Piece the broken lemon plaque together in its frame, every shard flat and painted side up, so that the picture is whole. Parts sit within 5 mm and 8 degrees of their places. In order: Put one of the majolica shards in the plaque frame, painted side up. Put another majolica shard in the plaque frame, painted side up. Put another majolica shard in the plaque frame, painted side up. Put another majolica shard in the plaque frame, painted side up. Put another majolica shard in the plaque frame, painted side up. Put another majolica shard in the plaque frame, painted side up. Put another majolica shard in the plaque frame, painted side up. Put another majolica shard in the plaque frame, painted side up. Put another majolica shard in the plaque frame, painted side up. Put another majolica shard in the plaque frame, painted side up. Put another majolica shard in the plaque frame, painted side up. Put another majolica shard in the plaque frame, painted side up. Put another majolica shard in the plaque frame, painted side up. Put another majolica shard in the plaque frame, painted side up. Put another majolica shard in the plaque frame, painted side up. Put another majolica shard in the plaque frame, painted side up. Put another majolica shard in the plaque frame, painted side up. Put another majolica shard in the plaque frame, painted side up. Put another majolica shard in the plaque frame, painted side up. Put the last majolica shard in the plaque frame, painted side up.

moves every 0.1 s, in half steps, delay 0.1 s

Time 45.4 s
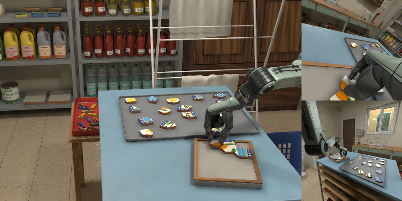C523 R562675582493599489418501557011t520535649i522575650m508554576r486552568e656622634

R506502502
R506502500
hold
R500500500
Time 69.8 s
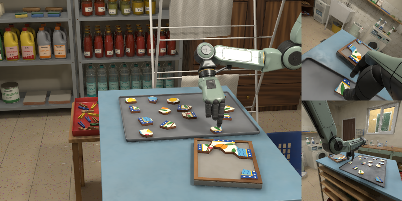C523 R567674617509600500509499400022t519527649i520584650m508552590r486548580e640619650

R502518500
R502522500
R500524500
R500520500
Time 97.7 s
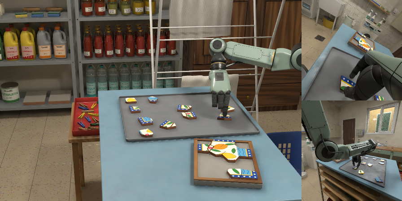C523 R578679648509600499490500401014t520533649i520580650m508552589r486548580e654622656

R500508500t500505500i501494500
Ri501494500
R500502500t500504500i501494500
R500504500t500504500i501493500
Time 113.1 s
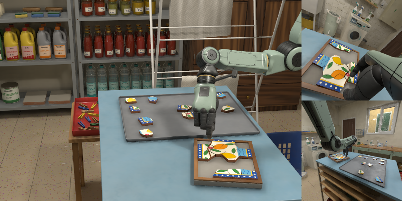C523 R558669589511599496471499404023t519527649i520585650m508552590r487548580e637617641

R541502623502520500500
R541502625502520500500
R541502625504520500500
R541504623504520500500
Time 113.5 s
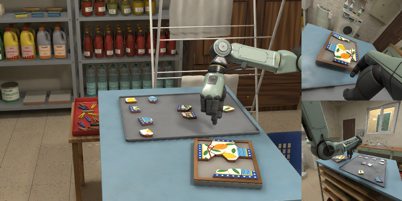C523 R567669616509599494456499410023t519527649i520585650m508552590r487548580e654623650

R541502623504520500500
R541502623504520500500
R541502625504520498500
R541504623504520498500
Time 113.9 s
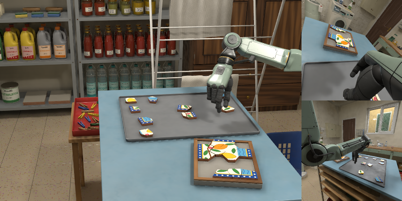C523 R576670643507600494443499418023t519527649i520585650m508552590r487548580e667624652

R537510607502518500500
R528516587502514500500
R520520562504510498500
R511518538504506498500
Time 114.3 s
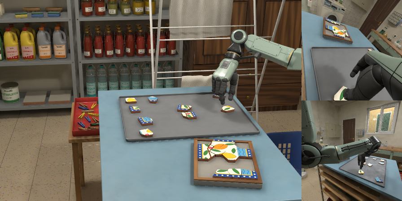C523 R583672664506600493433499426023t519527649i520585650m508552590r487548580e671625652

R504512518
hold
hold
hold
R502508500
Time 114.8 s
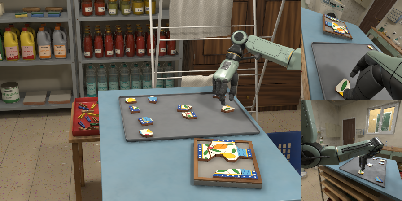C523 R584674668506600494432500427023t519527649i520585650m508552590r487548580e671625653

R502518500500502500500
R502524502
R502524500
R500520500
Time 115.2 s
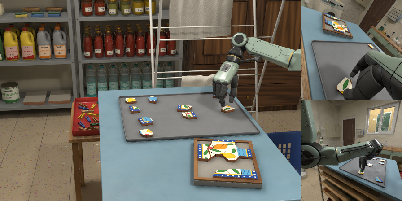C523 R584677668506600494431500428023t519527649i520585650m508552590r487548580e671625652

R500514500t500503500i500497500
R500508500t500506500i500494500
R500504500i500494500
R500502500t501505500i501494500
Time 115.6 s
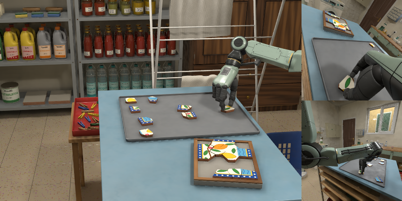C523 R584680668506600494431500428019t519529649i520583650m508552590r487548580e671625652

Rt500505500i501493500
R500504500t500501500i500497500
Rt501507498i501491498m500500498r500500499
R502504500500500500500t501514496i502485495m500499496r500500496
Rt502520495i503480494
Rm500500496r500500496
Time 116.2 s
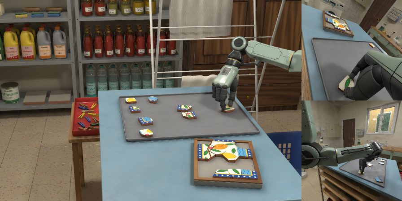C523 R584680668506600494431500428016t519531649i520580651m508552588r487548578e671625652

Rm500500496r500500497
R500502500m500500496r500500497
R500488500m500500496r500501497
R500472498
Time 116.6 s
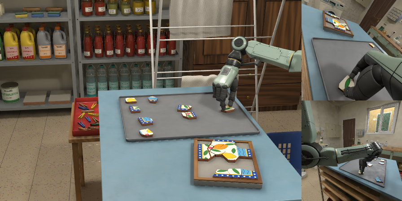C523 R584680668506600494431500428015t519531649i520580651m508552583r487548573e671625652

R498464488m500500496r500501497
R495464472500502500500
R489466446500504500500m500501497r500501497
R482468420500506500500
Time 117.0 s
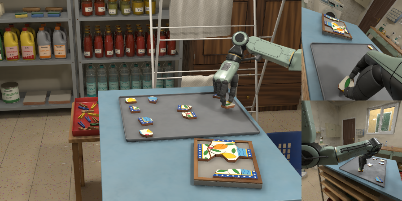C523 R584673665506600494430500428016t519531649i520580651m509552578r487550570e672625652

R477478401498506500500
R475490391498506500500m500501499r500502499
R475496389498508500500
R475498389498508502500
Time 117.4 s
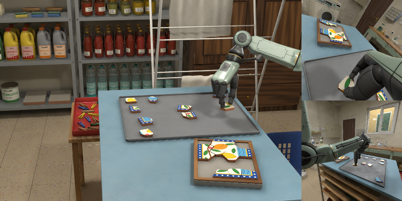C523 R579669644506600494427501431016t519531649i520580651m508553577r486551568e676625650

R475498389498508502500
R475500387498508502500
R473500385498508502500
R473500383498508502500
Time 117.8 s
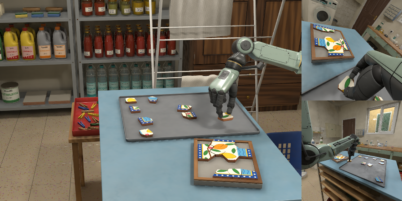C523 R574669620506600494423501436016t519531649i520580651m508554576r486552567e675625651

R473500377498508500500
R471498373498508500500
R469498371498510502500
R471500369498510502500
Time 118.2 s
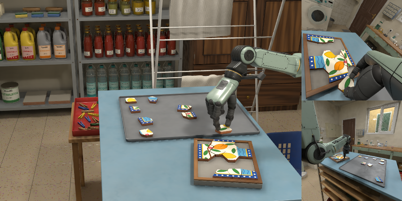C523 R568669593506600494419502441016t519531649i520580651m508554576r486552567e666624648

R471500371498508502500
R473502387498508502500
R478508409498506500500
R486512436498504500500
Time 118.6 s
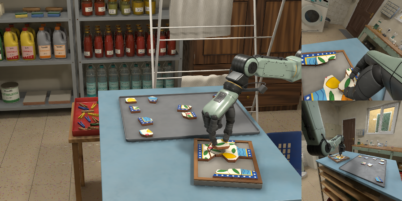C523 R562669566505600494416501446016t519531649i520580651m508554576r486552567e653622637

R491514462
R496508484498502502500
R498502496
hold
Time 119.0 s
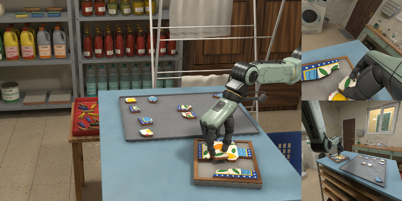C523 R560671556505600494414501448016t519531649i520580651m508554576r486552567e649620631

hold
R498504502496500498500
R496508502492500496500
R496510502
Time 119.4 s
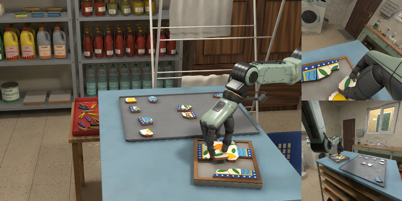C523 R560672556506600492414501448016t519531649i520580651m508554576r486552567e649620632

R500510500
R500510500
R500512500
R500508502
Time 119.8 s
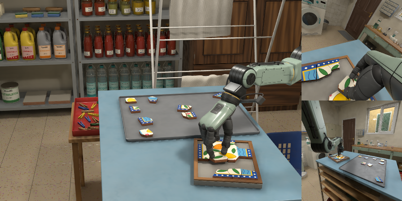C523 R560674556507599490414501448016t519531649i520580651m508554576r486552567e649620632

R500506502
R500504504
R502502504
hold
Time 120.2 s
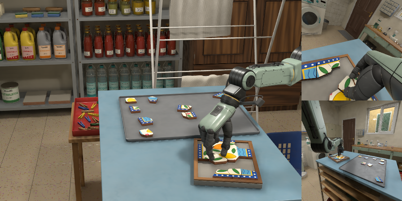C523 R560676556507599490414501448016t519531649i520580651m508554576r486552567e649620632

hold
hold
Rt502518495i503482495m500500501r500499501
Rt501510497i502490497m500498504r500498505
Rt500502499i500499499m499500507r500496509
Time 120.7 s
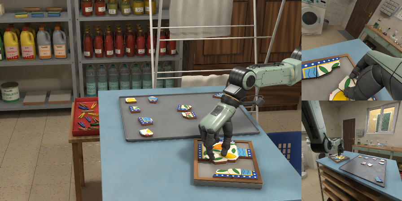C523 R560676556507599490414501448016t519531649i521580651m508554577r487552568e649620633

Rt500499499i499502499m499501509r500498508
Rt500499500i499503500m500500508r500499507
Ri499502500m500499506
R500492500m500499504
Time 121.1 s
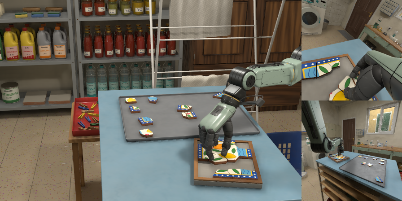C523 R560676556507599490414501448018t519530649i520582650m508553587r487548578e649620633

R500480500m500500502r500500501
R498474508500504500500t500498500i500502500
R497474520500510500500
R495480540500524500500
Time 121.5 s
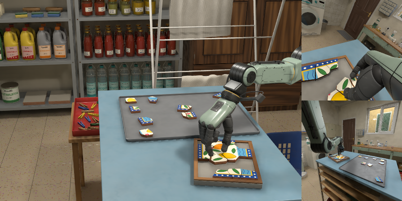C523 R560672558506599489413500450020t519529649i520584650m508552589r487548580e649620633

R492490564500538500500
R486500590502552500500
R483502612502566500500
R481500625502572500500
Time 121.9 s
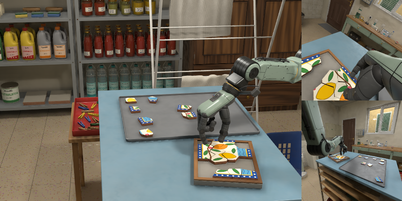C523 R557670574503599488402500481022t519528649i520585650m508552590r487548580e654622637

R481500627504574500500
R479500627504576500500
R479502627504576500500
R479502625504574500500
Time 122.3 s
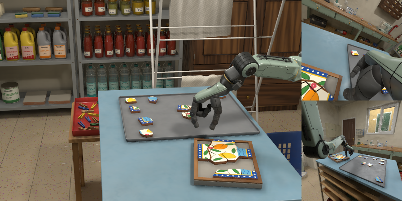C523 R552670601496599488407501537022t519528649i520585650m508552590r487548580e659623642

R479500625504574498500
R479500627506576498500
R479500627506576498500
R479504615504570498500
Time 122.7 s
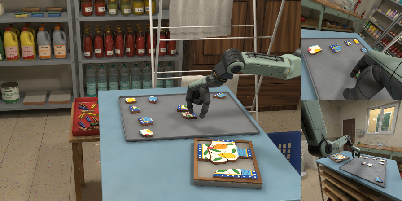C523 R547670629492599493442501581022t519528649i520585650m508552590r487548580e654622642

R482512598504560498500
R488518576504546498500
R493518550502530498500
R495512528502516500500
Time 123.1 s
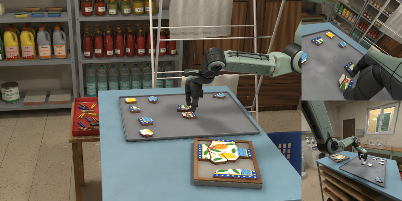C523 R544673649491600497478501598022t519528649i520585650m508552590r487548580e644620643

R498506510
hold
hold
R500510498
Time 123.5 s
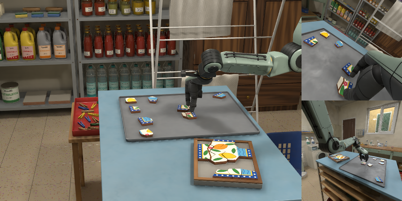C523 R543674651491600499483500598022t519528649i520585650m508552590r487548580e642619643

R500520498502502500500
R500524498
R500522498
R502518500
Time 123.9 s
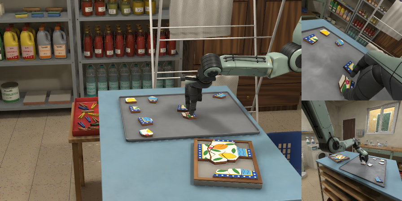C523 R543678651491600500484499599022t519528649i520585650m508552590r487548580e641619642

R502514500t500503500i500497500
R500508500t500506500i500494500
R500504500
Rt501505500i501494500
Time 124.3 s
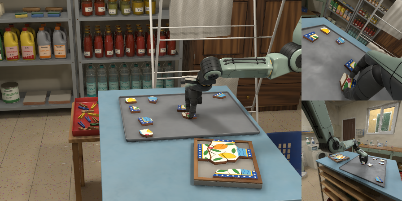C523 R543680651491600500483499599017t519531649i520581650m508552590r487548580e641619642

R500504500t501505500i501493500
Rt500505500i500498500
Rt500501499i500496499
Rt500507498i501490497m500500499r500500499
Rt501514496i502483495m500500496r500500496
Rt502519495i504479494
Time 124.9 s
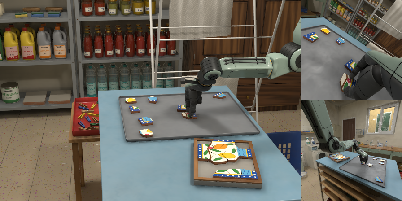C523 R543680651491600500484499599013t519533649i520579651m508552589r487548580e641619642

R502504500m500500496r500500496
R502502500m500500496r500500497
R500488500m500500496r500500497
R500472498m500500496r500501497
